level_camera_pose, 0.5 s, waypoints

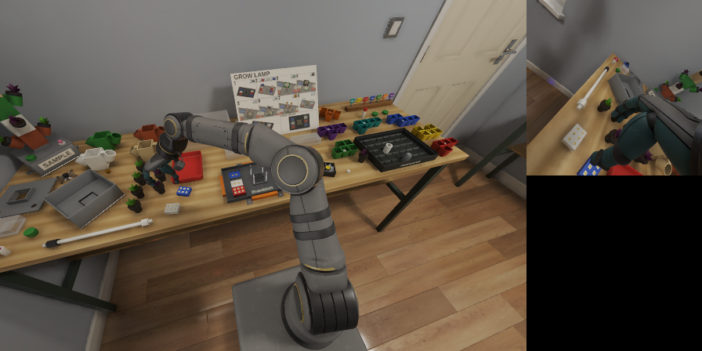R -308 464 395, 0 100 0, -100 0 -9, 61, tips 13 3 104, 18 76 105, 3 76 105. Base. Camera 603, 0 74 67, 100 0 0
R423616349500600500400500491061t500500500i500500500m500500500 B500500500

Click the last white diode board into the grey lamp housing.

Ri500501500 B495514500
